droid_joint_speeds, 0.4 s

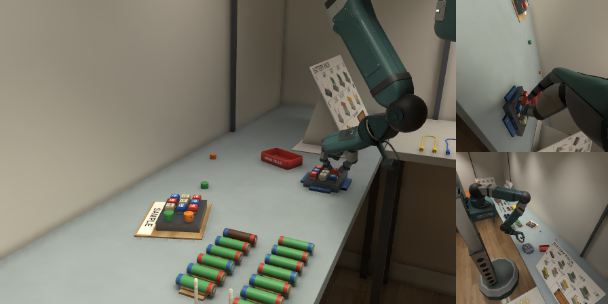R joints 29 91 130 -94 -44, 323 -158 69, 14 -55 -82, 99 9 11, 5, tips 15 32 124, 16 60 125, 6 44 70. Torso joints 889. Base. Camera 163 833 426, 39 -87 -31, -91 -41 1

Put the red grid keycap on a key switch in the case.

[0.27, 0.04, -0.22, 0.04, 0.12, 0.99, 0.000, 0.000, 0.000, 0.000, 0.000, 0.000, 0.000, 0.000, 0.000, 0.000, 0.000, 0.000, 0.000]
